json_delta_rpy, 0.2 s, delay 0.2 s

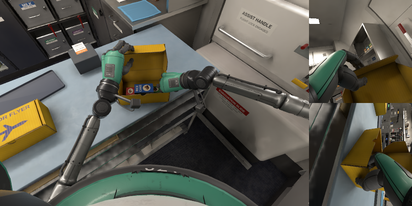R 495 -22 40, 61 7 -79, -18 98 -4, 3, tips 14 37 124, 24 56 125, 4 55 124, -10 43 56, -22 42 51. L 497 119 208, 89 -25 -38, -41 -8 -91, 24, tips 15 -28 125, 24 -65 124, 6 -67 125, -10 -41 66, -21 -39 59. Base. Head 4 56. Camera 79 4 557, 54 4 -84, 7 -100 0

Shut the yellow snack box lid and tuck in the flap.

{"right": {"grip": 0.00}, "left": {"position": {"x": -0.5, "y": -0.1, "z": -3.3}, "rotation": {"roll": -0.3, "pitch": 1.3, "yaw": 0.2}, "grip": 0.39, "index": {"index_x": 0.2, "index_y": -1.3, "index_z": 0.3}}}
